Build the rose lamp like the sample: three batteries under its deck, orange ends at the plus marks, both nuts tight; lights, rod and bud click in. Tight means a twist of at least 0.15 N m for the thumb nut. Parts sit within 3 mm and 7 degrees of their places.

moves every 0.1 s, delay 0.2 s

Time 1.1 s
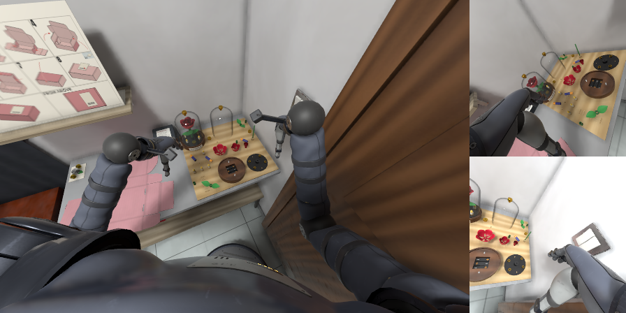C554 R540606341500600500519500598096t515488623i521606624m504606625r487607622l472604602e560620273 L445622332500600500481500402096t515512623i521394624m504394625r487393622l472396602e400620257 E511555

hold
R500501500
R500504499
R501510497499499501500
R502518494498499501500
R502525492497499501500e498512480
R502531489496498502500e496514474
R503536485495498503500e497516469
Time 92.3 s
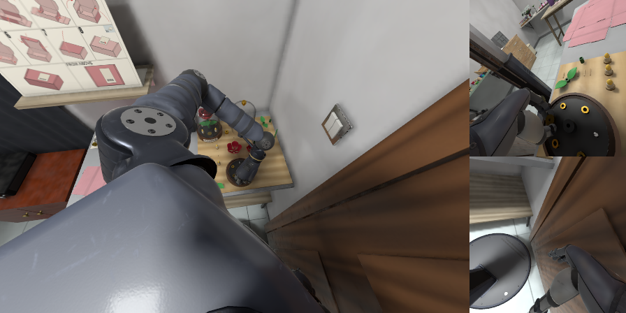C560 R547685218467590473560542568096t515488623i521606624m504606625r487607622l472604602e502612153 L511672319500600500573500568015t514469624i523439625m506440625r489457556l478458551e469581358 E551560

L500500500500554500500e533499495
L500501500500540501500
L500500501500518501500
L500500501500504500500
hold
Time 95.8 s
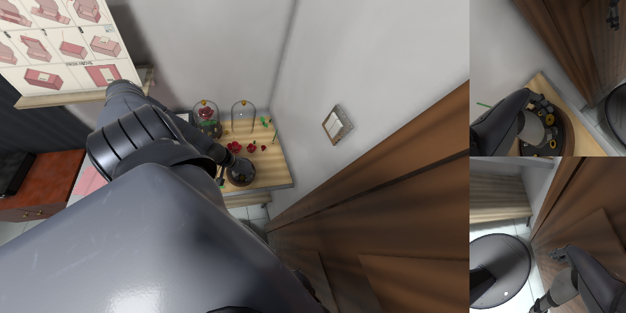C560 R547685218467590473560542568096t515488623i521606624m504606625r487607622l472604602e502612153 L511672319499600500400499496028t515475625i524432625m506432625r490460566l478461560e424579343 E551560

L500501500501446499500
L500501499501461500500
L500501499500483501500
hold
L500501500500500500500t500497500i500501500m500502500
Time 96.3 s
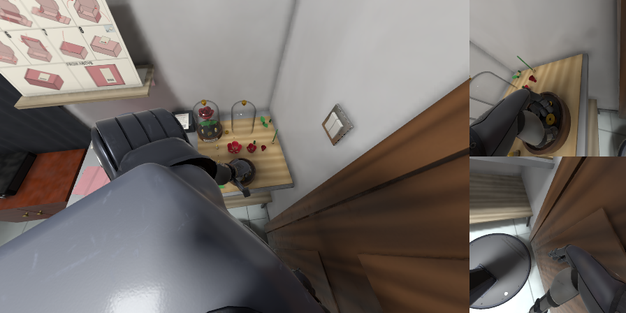C560 R547685218467590473560542568096t515488623i521606624m504606625r487607622l472604602e502612153 L510672319500600500434500425028t515475625i524432625m506432625r490460566l478461560e420599325 E551560

L500500499t500494500i500504500m500505500
hold
Lt500495500i500504500m500505500
Lt500495500i500504500m500505500
Lt500500499i500505500m500505500
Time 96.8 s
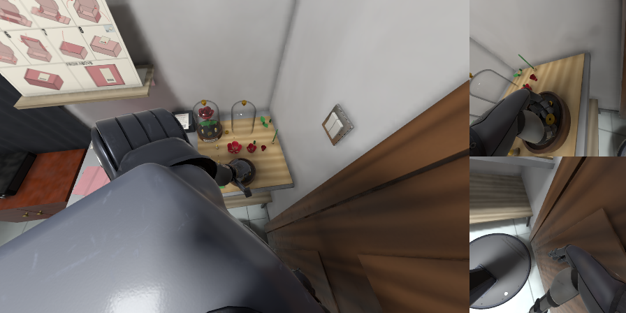C560 R547685218467590473560542568096t515488623i521606624m504606625r487607622l472604602e502612153 L510672319500600500435500424019t515470625i524436625m506436625r490460566l478461560e420600324 E551560

Lt500498499i499501500m500501499
Lt501493498i499502499m500502498r500500499l500500499
Lt501487497i499503499m500503498r500500497l501500497
Lt501486496i499505498m500505498
L500500500500501500500r500500497l501499497
L501500501500517500500t502489497i499506498r500500497l501499497
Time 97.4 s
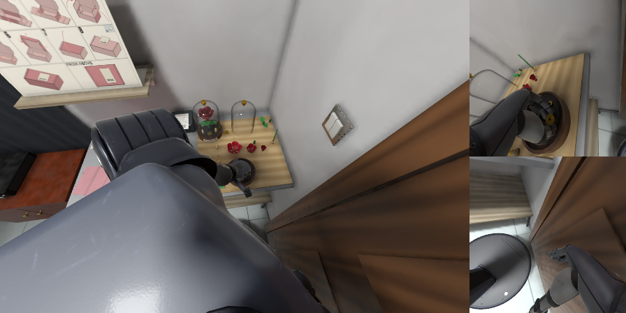C560 R547685218467590473560542568096t515488623i521606624m504606625r487607622l472604602e502612153 L510672319500600500435500424016t515468624i524437625m506439625r490460565l478461559e420600324 E551560

L501501501500538500500
L501501500500550500500r500500497l500500498
L500501499499553501500t501488497r500499497l500500498
L500501499499546501500
L500501499499534500500r500499498l500499498
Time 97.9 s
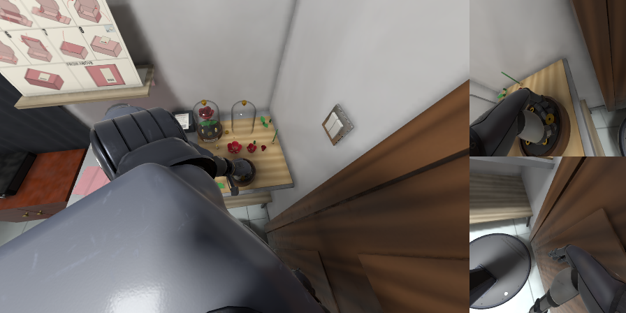C560 R547685218467590473560542568096t515488623i521606624m504606625r487607622l472604602e502612153 L511672319500600501407500462015t515468624i524437625m506439625r490460560l479460554e420588335 E551560

L500501499499526500500
L500501499499524500500r500499498
L500501499499524500500
L500501499500524500500t500488497l500499499
L500501499500523500500r499499499e523488516
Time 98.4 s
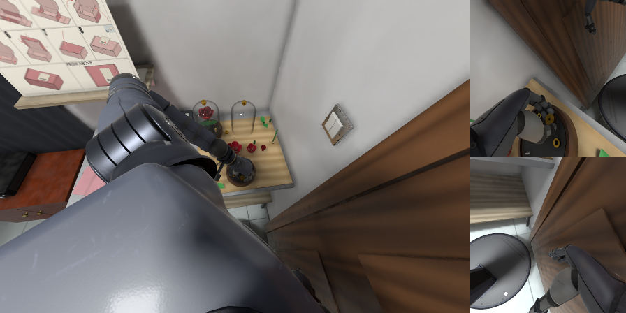C560 R547685218467590473560542568096t515488623i521606624m504606625r487607622l472604602e502612153 L511672319500600501403499526015t515468624i524437625m506439625r490459557l478459552e428576347 E551560

L499501499500522501500
L499501499500522501500
L499501499499525501500
L499501499499534501500
L500501499499544500500e526510507
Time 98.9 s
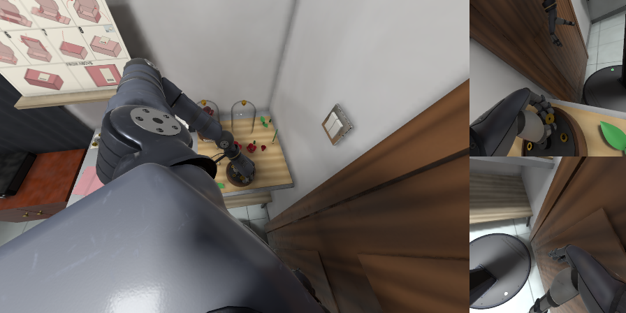C560 R547685218467590473560542568096t515488623i521606624m504606625r487607622l472604602e502612153 L511672320500600501423499563015t515467625i524437625m506439625r490458556l478458551e438571354 E551560

L500501498499551500500
L499501498500554501500
L499501498500555501500e545511506
L499501499500556502500
L499501499500556502500
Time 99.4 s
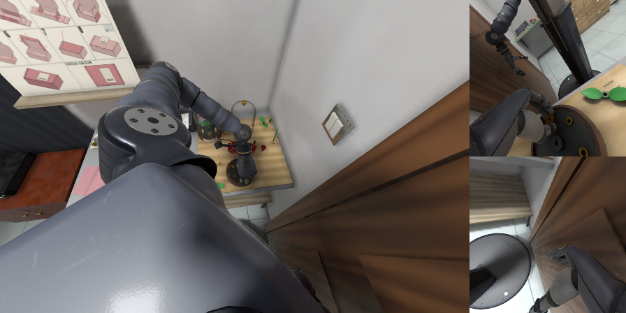C560 R547684218467590473560542568096t515488623i521606624m504606625r487607622l472604602e502612152 L511672319501600501493499600015t515467625i524437625m506439625r490458556l478458551e452575357 E551560

L498501499500556501500
L498501499500555501500e544503497
L498501500500555501500
L499500500501555501500
L499500500501553501500
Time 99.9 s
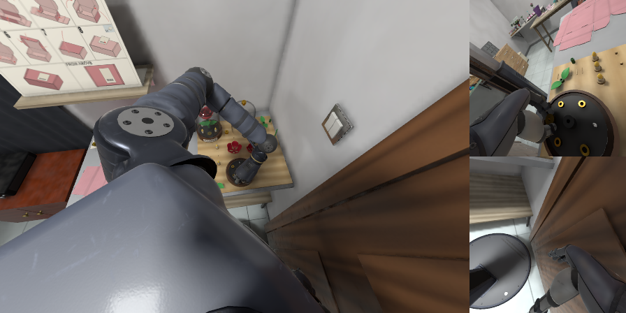C560 R547685218467590473560542568096t515488623i521606624m504606625r487607622l472604602e502612153 L511672319501600500582499557015t515468625i524438625m506439625r490458556l478458551e476579358 E551560

L499500500500536501500
L499500501500514500500
hold
hold
L499500500t500492498i500502500m500502500
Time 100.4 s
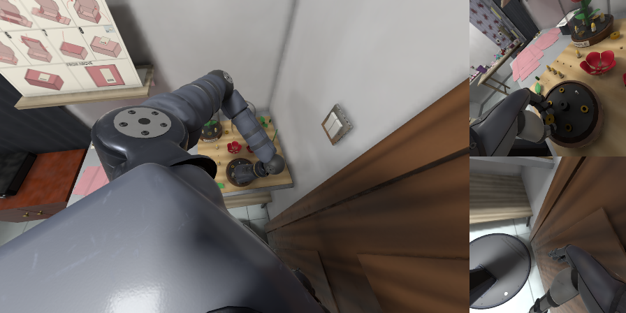C560 R547685218467590473560542568096t515488623i521606624m504606625r487607622l472604602e502612153 L511672319500600500599500486015t514468625i524438625m506439625r490458556l478458551e489580356 E551560

L499499500t500499500i500501500m500501500
Lt500501500i500499500m500499500
L499499501500496500500t500502500i500497500m500497500e500497501
L499500500500477500500t500503500i500496500m500496500e490498503
L500500500500456500500t501506499i500494500m500494500r500501501l500501501
L500500500500446500500i500497500r501503503
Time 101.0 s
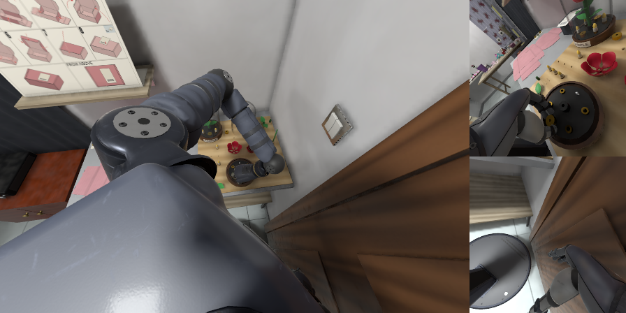C560 R547685218467590473560542568096t515488623i521606624m504606625r487607622l472604602e502612153 L511672319500600500600500492020t514471625i524436625m506437625r490458556l478458551e489579356 E551560

L500500500500444499500t501503499r500502506l501502505
L499500500500445499500t501500500r500501505l501501504e459497504
L500500499500445499500t500499500
L501500499500444499500r500500502l501501503
L500500500500444499500t500499500r500500502e454491498
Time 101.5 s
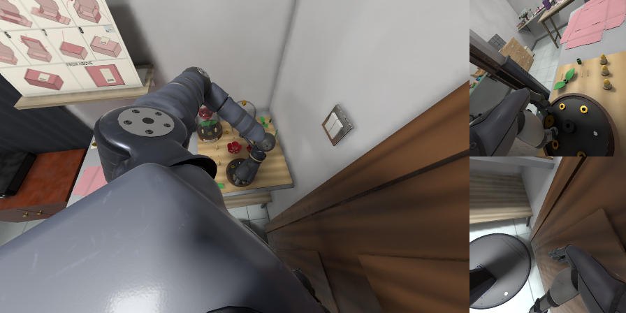C560 R547685218467590473560542568096t515488623i521606624m504606625r487607622l472604602e502612153 L510672319500600501561500579029t515476624i524432625m506432625r490460562l478460555e472579358 E551560

L500499500500445499500r500500502l501501503
L500500500500446499500r500500502l500500502
L500500499500449499500r500500502
L500499499500453499500
L500499500500460499500e480488496
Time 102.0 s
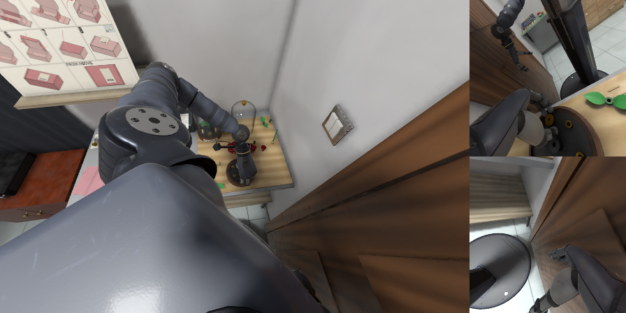C560 R547685218467590473560542568096t515488623i521606624m504606625r487607622l472604602e502612153 L511672319499600501464499593028t515475624i524432625m506432625r490460565l479461559e448575356 E551560

L500500500500470499500
L501499499500477499500
L500500498500478500500e484505491
L500500499500478500500
L499500499500477500500
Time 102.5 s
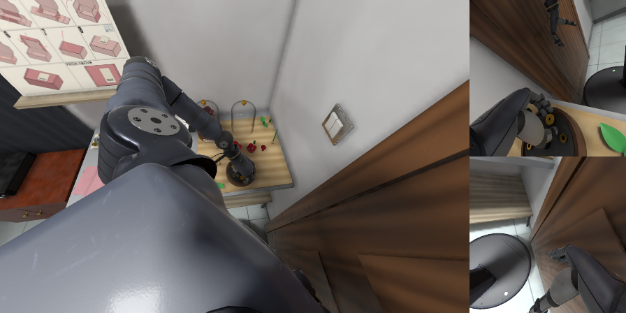C560 R547684218467590473560542568096t515488623i521606624m504606625r487607622l472604602e502612153 L511672319500600500417499555028t515475624i524432625m506432625r490460566l479461559e438570354 E551560

L500500500500476499500
L500500501501476500500
L501500501501476500500
L501500501501473499500
L501500500500464500500
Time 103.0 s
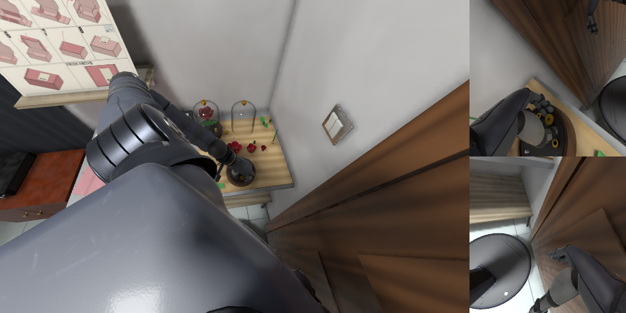C560 R547685218467590473560542568096t515488623i521606624m504606625r487607622l472604602e502612153 L510672319499600500401499515028t515475624i524432625m506432625r490460566l479461559e427576347 E551560

L501500500500453500500
L501500500501447499500
L500501500501448499500
L499501499501465500500
hold
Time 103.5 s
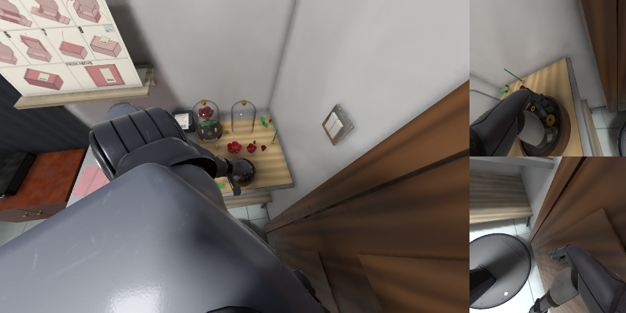C560 R547685218467590473560542568096t515488623i521606624m504606625r487607622l472604602e502612153 L511672319500600500420500440028t515475624i524432625m506432625r490460566l479461559e421590334 E551560

hold
L501501500500500500500t500496500i500503500m500503500
Lt500495500i500505500m500505500
Lt500495500i500505500
Lt500495500i500505500m500505500
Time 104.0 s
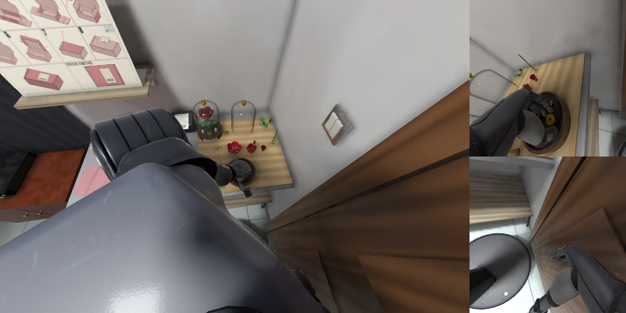C560 R547685218467590473560542568096t515488623i521606624m504606625r487607622l472604602e502612152 L511672319500600501435501424025t515473624i524433625m506433625r490460566l479461559e421599326 E551560

Lt500501500i500505500m500505500
Lt500501500i500501500m500505500
Lt500496499i500501499m500501499
Lt501490498i499502499m500501499r500500499l500500499
Lt501487497i499505499m500502498r500500497l501500497
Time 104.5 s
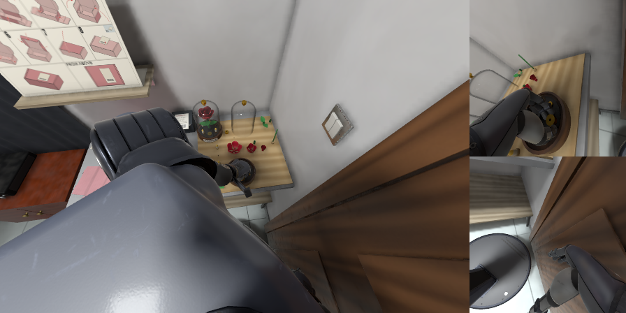C560 R547685218467590473560542568096t515488623i521606624m504606625r487607622l472604602e502612153 L511672319500600501435501424018t515472625i524438626m506440626r490460566l479461559e421599326 E551560

Lt501490498i499504499
L500500500500503500500t501492498i499505499r500500497
L501500500500521500500m500504499r500500497l501499497
L501501500500542501500
L500501500499552501500t502491498r500500497
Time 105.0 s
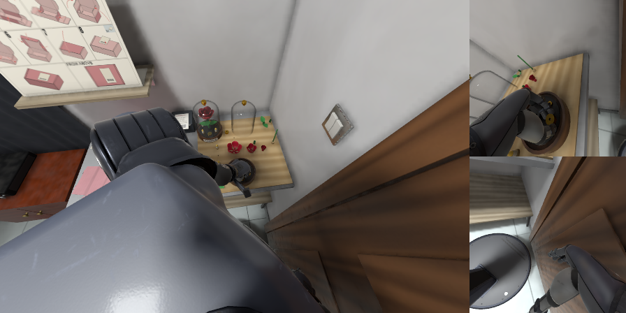C560 R547685218467590473560542568096t515488623i521606624m504606625r487607622l472604602e502612153 L511672319500600501431501428016t514469624i524438626m506439625r490460562l479461556e421599327 E551560

L499501499499552501500m500503499r500499497l500500498
L499501499499542500500t501490497
L500501499499531500500t501490497i499506498m500504498r500499498l500499498
L500501499499525500500t501488497i499507498r500499498l500499499
L499501499499524500500l500499499
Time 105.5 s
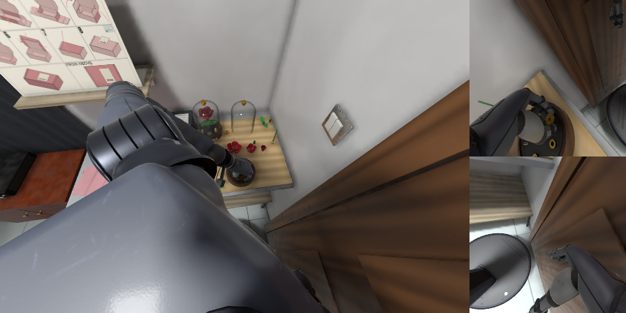C560 R547685218467590473560542568096t515488623i521606624m504606625r487607622l472604602e502612152 L510672319499600501400499505015t515469624i523438626m506439625r490459558l479460553e424580342 E551560

L499501499499524500500r500499499l500499499
L499501499500523500500r499499499
L499501499500522501500
L499501499500522501500
L499501499500522501500e517495509
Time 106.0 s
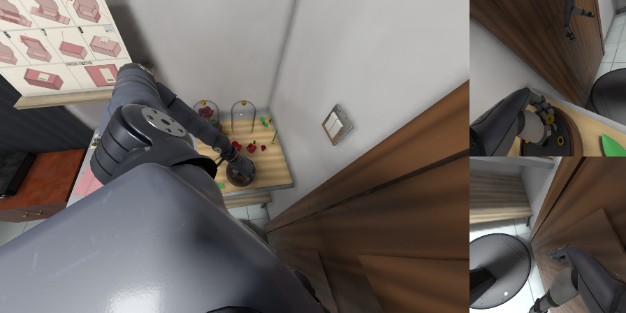C560 R547685218467590473560542568096t515488623i521606624m504606625r487607622l472604602e502612153 L511672319500600501412500547015t515468625i524438626m506439625r490458556l478459551e433572351 E551560

L499501499500524501500
L499501499499535501500e514510503
L499501499499546500500
L499501499499552500500
L499501499499554501500
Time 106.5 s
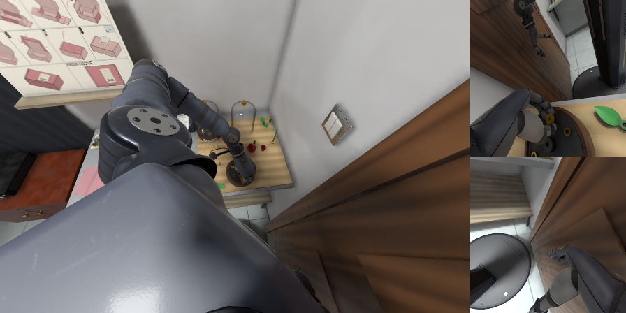C560 R547685218467590473560542568096t515488623i521606624m504606625r487607622l472604602e502612153 L511673319500600501448499585015t515468625i524438626m506439625r490458556l478459551e442572355 E551560

L499501499500555501500e545511506
L499500499500555501500
L498500499500556501500
L498501500501555501500e545506499
L499501500501555501500
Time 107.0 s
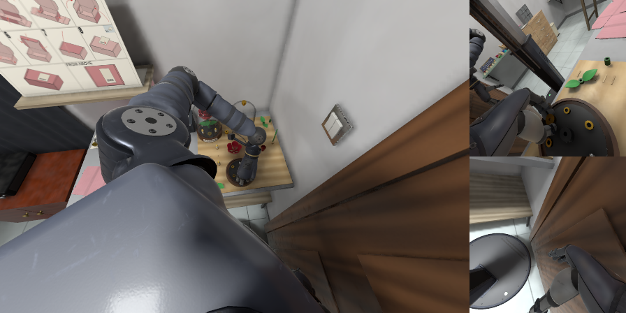C560 R547685218467590473560542568096t515488623i521606624m504606625r487607622l472604602e502612153 L511672319500600500545500589015t515469625i523438626m506439625r490458556l478459551e462579358 E551560

L499500500500555501500
L499500500500555501500e536501495
L499500501500552500500
L499500501500533500500
L499500501501512501500
